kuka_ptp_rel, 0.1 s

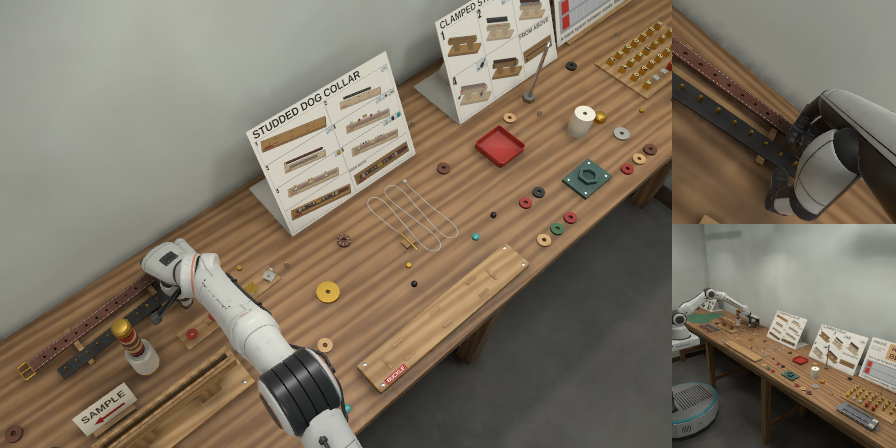R joints 7 51 73 20 19 -37, 870 -48 9, 8 1 -100, 100 6 8, 21, tips 24 36 155, 24 97 156, 9 62 106, -14 57 93, -31 55 84. Torso joints 513. Base. Camera 113 120 1361, 39 -36 -85, -68 -73 0

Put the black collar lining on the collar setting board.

GRIP(14.3)
SET_index({index_x 1.0, index_y -1.1, index_z 0.0})
